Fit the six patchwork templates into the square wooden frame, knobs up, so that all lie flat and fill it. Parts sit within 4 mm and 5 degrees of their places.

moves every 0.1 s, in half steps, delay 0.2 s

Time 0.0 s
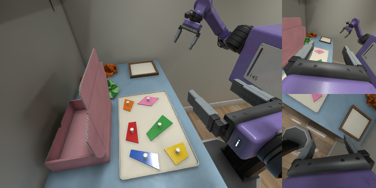C540 R555572444460590484427479565094e638578470 L535544305476508597597495524094e624531218

hold
B505500505
B517500517
B530501529
R489502496 B533501533
L491506494 B525501524
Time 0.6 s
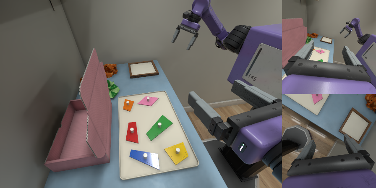C540 R549572441459590483426478563094e633578470 L533544302473508596596496527094e624531217

hold
R515496506 L515492506
hold
hold
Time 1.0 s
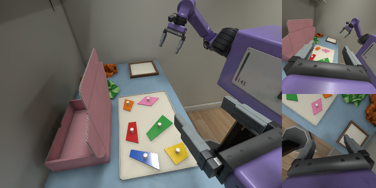C540 R533572433462590481422479559094e614577467 L525545292468507594594495532094e623532214

hold
hold
hold
hold
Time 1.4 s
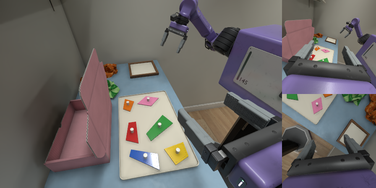C540 R534572433461590481422479559094e615578467 L526545293468508595595495532094e623531214

hold
hold
hold
hold
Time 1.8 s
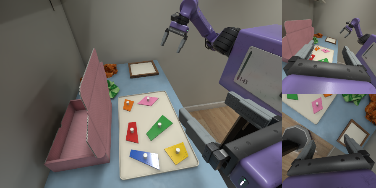C540 R535572434461590481422479559094e615578467 L527544294468508595595495532094e623531214

R467502480500496498460
R432506459497490496460
R402512435497486494460
R397520423497486494480
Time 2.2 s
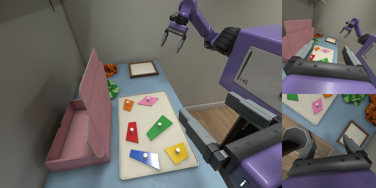C540 R530572431462590480420480557058e609576469 L527544294468508594595496532094e623531214

R400524415497486496500
R407530410495486497500
R410534405495484497500
R414540403495484495500
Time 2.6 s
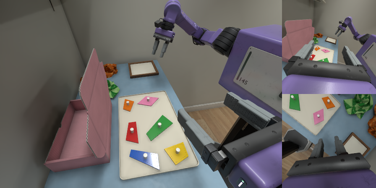C540 R514576419467591476416483551038e594570472 L526544294468508594595495532094e623531214

R419542398495484495500
R427546395495486497500
R433548392495486497500
R438550389495486497500
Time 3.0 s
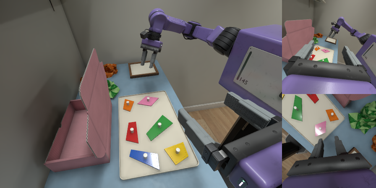C540 R499583401474592471410488543038e575558471 L526544294468508594595495532094e623531214

R442552387495484495500
R448552384495484497500
R456554383494484497500e407470426
R461554380494486497500e413484421
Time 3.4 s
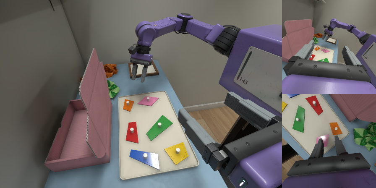C540 R488592382480592467407492535038e557545464 L527544294468508594595495532094e623531214

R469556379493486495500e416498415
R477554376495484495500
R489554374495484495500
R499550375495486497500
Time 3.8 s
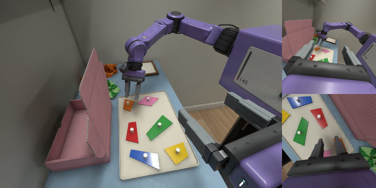C540 R481602361486592463404496526038e541541449 L527544294468508594595495532094e623531214

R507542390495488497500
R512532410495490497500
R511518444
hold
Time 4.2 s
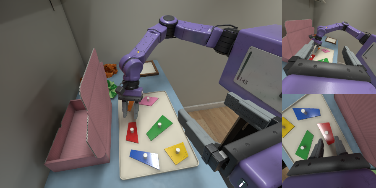C540 R481610340492592461402499518038e530542433 L527544293468508594595495532094e623531214

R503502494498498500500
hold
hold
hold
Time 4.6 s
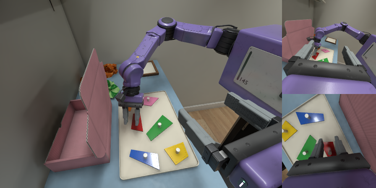C540 R482612335494591460401500515038e527544428 L527544294468508595595495532094e623531214

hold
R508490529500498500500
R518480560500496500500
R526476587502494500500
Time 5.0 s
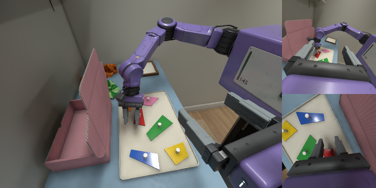C540 R482612335494591459401500515038e527544428 L527544293468508595595495532094e623531214

R531480593502494500500
R527504579502494500500
R520522558502494500500
R510526531
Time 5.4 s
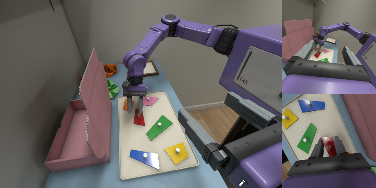C540 R486608349495591460401500512038e533543439 L527544294468508595595495532094e623531214

R504514514
hold
hold
R500500500
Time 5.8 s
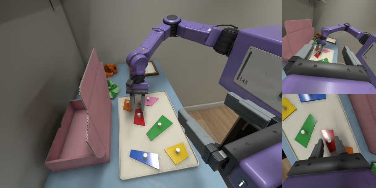C540 R488612355496592460400500510038e537544445 L527544293468508595595495532094e623531214

R500502502
R503512506
R506522511
R505538505
R501546496
R498546488
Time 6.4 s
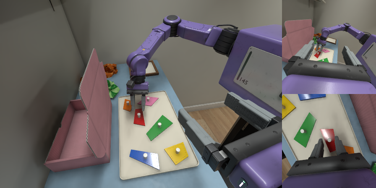C540 R489614356496592461400500510038e537545445 L527544293468508595595495532094e623531214

R498538488
R499526492
R501516496
hold
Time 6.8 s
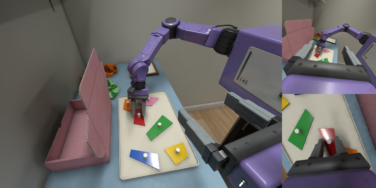C540 R489621355496592461400500510038e535547444 L527544293468508595595495532094e623531214

hold
hold
R500500500500500500462
hold
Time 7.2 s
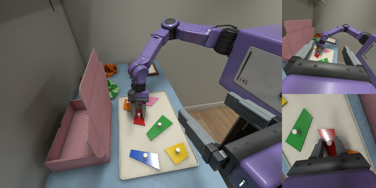C540 R489623354496592460400500510038e535548443 L527544294468508595595495532094e623531214

hold
hold
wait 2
R500472500
R500448502500502500500
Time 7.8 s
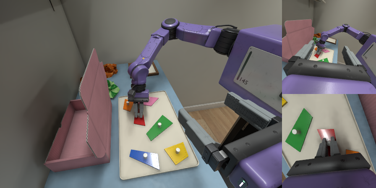C540 R489623354496592460400500510014e535548443 L527544293468508595595495532094e623531214

R497438510500514500500
R497452523500528500500
R493466537500538500500
R490476548500544500500
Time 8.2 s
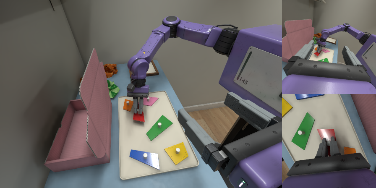C540 R489615355494592461401500514014e536546444 L527544293468508595595495532094e623531214

R489482556500546500500
R490484558500546500500
R490486558500546500500
R492490558500546498500
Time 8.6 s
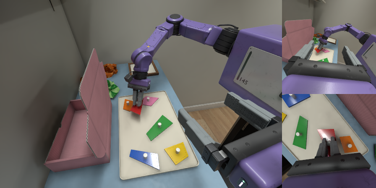C540 R487611364484592463409500540014e542544451 L527544294468508595595495532094e623531214

R492492558500548498500
R490492560502548500500
R490492560502546500500
R490494562502546500500
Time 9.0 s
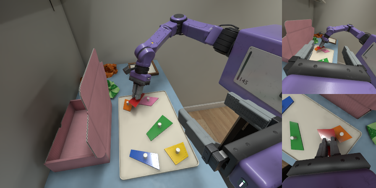C540 R485609374474592469424501565014e548545457 L527544293468508595595495532094e623531214

R492494562500546500500
R492496562500546500500
R492496562500546500500
R492496562500546500500
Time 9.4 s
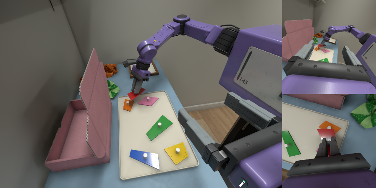C540 R484608385467592478446500584014e554547461 L527544293468508595595495532094e623531214

R492498562502548500500
R492498562502548500500
R494498561502546500500
R494498561500546500500
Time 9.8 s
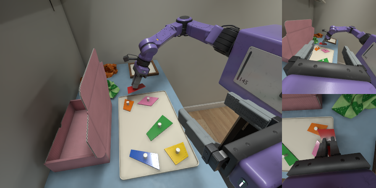C540 R482607398461592490476500597014e559550465 L527544294468508595595495532094e623531214

R494498561500546500500
R494498561500546500500
R494500561502546500500
R495500563502548500500
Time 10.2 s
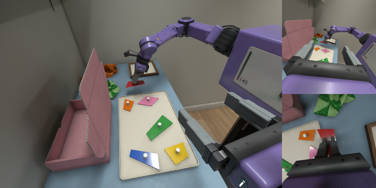C540 R481607407460592500501501600014e562551467 L527544294468508595595495532094e623531214

R495500563500548500500
R496500561500546500500
R496500561500546500500
R496502561502546500500
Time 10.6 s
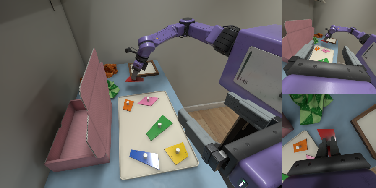C540 R480607419462592511530501595014e564552468 L527544293468508595595495532094e623531214

R496502561502548500500
R498502561500546500500
R498502561500546500500
R498502561500546500500
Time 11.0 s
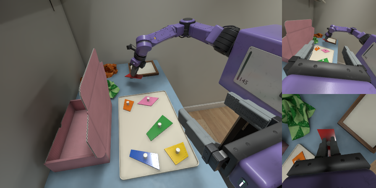C540 R480607430467592522556500583014e565553468 L527544294468508595595495532094e623531214

R498502561502548500500
R498502561500548500500
R498504561500546500500
R498506559500546500500
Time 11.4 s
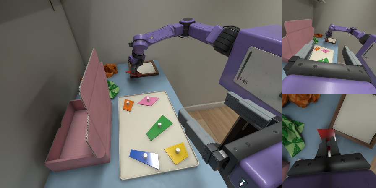C540 R479608441474592531577500563014e565553468 L527544294468508595595495532094e623531214

R498506559502546500500
R500506559502546498500
R500506559500546500500
R500508557500546500500
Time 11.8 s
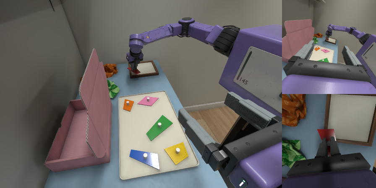C540 R479609453486592537594500535014e563552467 L527544294468508595595495532094e623531214

R498510557500546500500
R499514555500546500500
R500516546500540500500
R501516534502532500500
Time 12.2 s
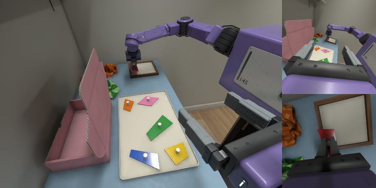C540 R479611463497592539600500507014e560550465 L527544294468508594595495532094e623531214

R499510520502520500500
hold
R500502500
hold
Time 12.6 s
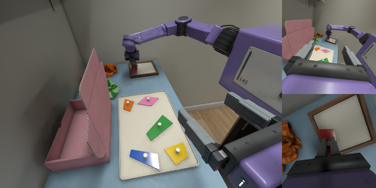C540 R479613468504592540600500492014e558550464 L527544294468508595595495532094e623531214

hold
R500514498
R499530496
R499538496
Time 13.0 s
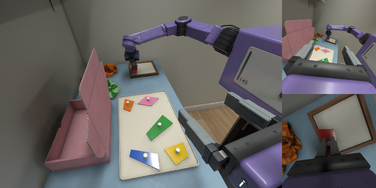C540 R479613467503592540600500492014e558550464 L527544294468508595595495532094e623531214

R500534498
R500526500
R500518500
R500510498
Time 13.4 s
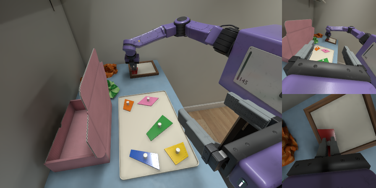C540 R478620467504592540600500492014e556550463 L527544294468508595595495532094e623531214

hold
hold
hold
R500502500500498500518
hold
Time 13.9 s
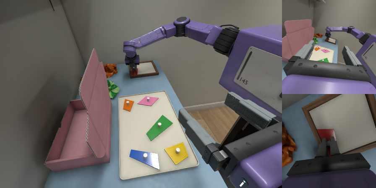C540 R478621467503592540600500492014e556551463 L527544293468508595595495532094e623531214

hold
hold
R500484500500500500506
R500458500
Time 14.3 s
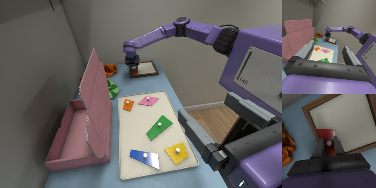C540 R478622467503592540600500493032e556551463 L527544294468508595595495532094e623531214

R504440483498494500500
R512438454498482500500
R521452420500468500500
R530464395500460500500
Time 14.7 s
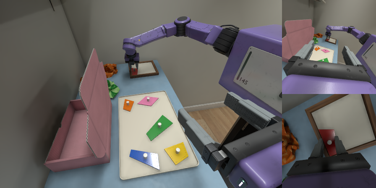C540 R478616466503592540600500493038e557550464 L526544294468508595595495532094e623531214

R534476382500456500500
R536482378498456498500
R536488376498456498500
R535492374498456498500
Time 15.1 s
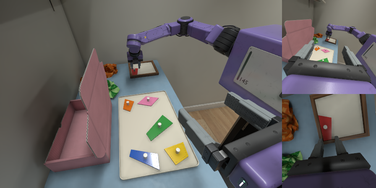C540 R484608447492592539598501519038e561550466 L527544293468508595595495532094e623531214

R535494374498454498500e478494489
R535496374498454498500
R537498374498454498500
R537500372498456500500
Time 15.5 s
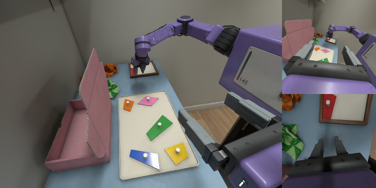C540 R489606428483592536591500542038e560549465 L527544294468508595595495532094e623531214

R537500372498456498500
R537502370498454498500
R537504370498454498500
R539504370498454498500
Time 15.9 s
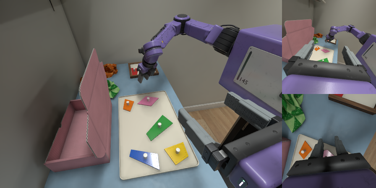C540 R495606405474592529576500565038e553546461 L527544294468508595595495532094e623531214

R539506372498454498500
R539506372498454498500
R539508370498454498500
R539510370498456498500e442494413
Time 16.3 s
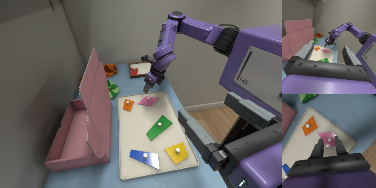C540 R502606383468592521555500584038e542541451 L527544294468508595595495532094e623531214

R539514370498454498500
R541518369500454498500
R536522380498458498500
R531526399498464498500
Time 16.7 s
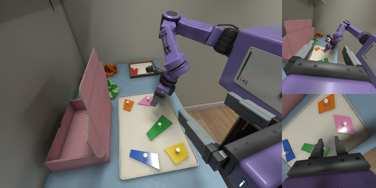C540 R509608357464593510526500596038e530539431 L527544293468508595595495532094e623532214

R521524431498474498500
R513514462
hold
hold
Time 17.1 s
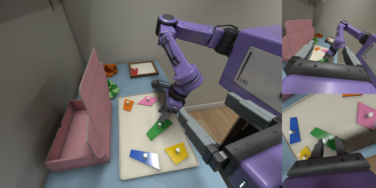C540 R514611342463593503507499600038e526540421 L527544293468508595595495532094e623532214

hold
R500502500
hold
hold
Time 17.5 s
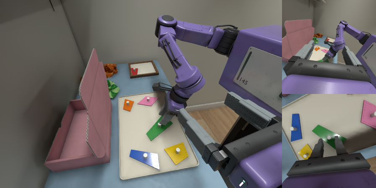C540 R515612340463593502505500600038e525540419 L527544294468508595595495532094e623532214

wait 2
R492524501
R484548500
R482558500
R484550500
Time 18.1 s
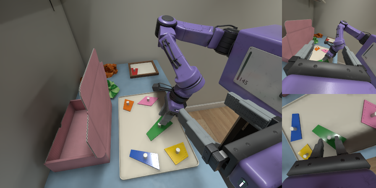C540 R514613340463593502505500600038e525541420 L527544293468508595595495532094e623532214

R492534501
R496520501
R498510500
hold
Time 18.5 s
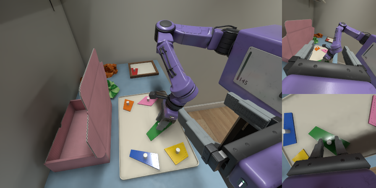C540 R512622340463593502505500600038e524545418 L526544293468508595595495532094e623532214

hold
R500500500500500500462
hold
hold
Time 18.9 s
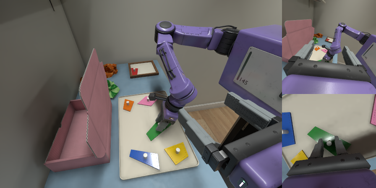C540 R511624340463593502505500600038e524546418 L527544293468508595595495532094e623532214

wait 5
R500498500
hold
R500496500
hold
hold
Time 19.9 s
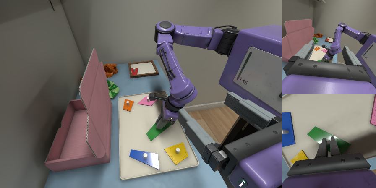C540 R511624340463593502505500600015e524546418 L527544293468508595595495532094e623532214

hold
R502474502
R501448506
R498432533500504500500
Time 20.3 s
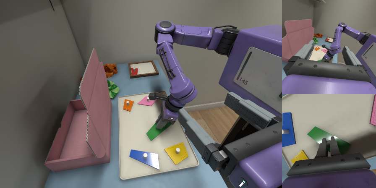C540 R511623340463593502505500600015e524546418 L527544293468508595595495532094e623532214

R495438565500510500500
R491452600500514500500
R490466620500516500500
R490476633502516500500
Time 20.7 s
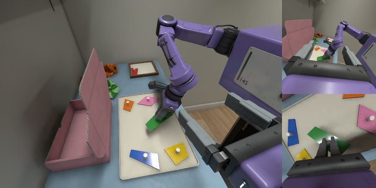C540 R511612347463593503508500600015e526541425 L527544293468507595595495532094e623532214

R490484635502516500500
R488488635502518500500
R488492635502518500500
R488494637502518500500
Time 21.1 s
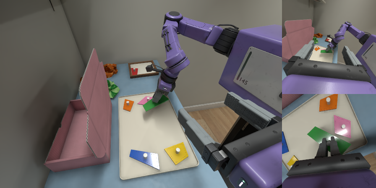C540 R509608370463593506518501598015e538540446 L527544293468508595595495532094e623532214

R490496637502516500500
R490498637502516500500
R490500637502516500500
R488502637502518500500e615566541
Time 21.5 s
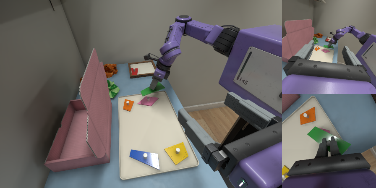C540 R507607397465593510529501596015e563551467 L527544294468508595595495532094e623532214

R488504637502518500500e609556528
R488504637502518500500
R489506639502518500500
R489508639502518500500
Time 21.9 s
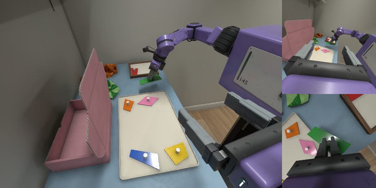C540 R505607418466593513537501593015e578560472 L527544294468508595595495532094e623531214

R489510639502516500500
R488514637502516500500
R490518633502516502500
R492524616502516502500
